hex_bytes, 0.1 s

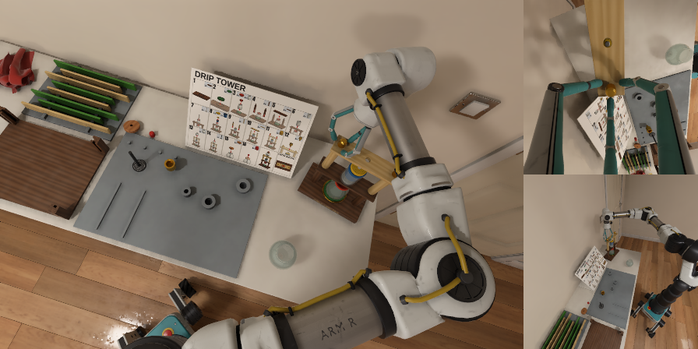R 302 686 381, -4 100 0, -90 -4 -43, 39, tips 0 -26 199, 23 12 199, -23 12 199. Base. Camera 1001, 10 92 37, 99 -10 0

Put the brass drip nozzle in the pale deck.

800800800800800800C0B8008008008008008007F180F801800800800
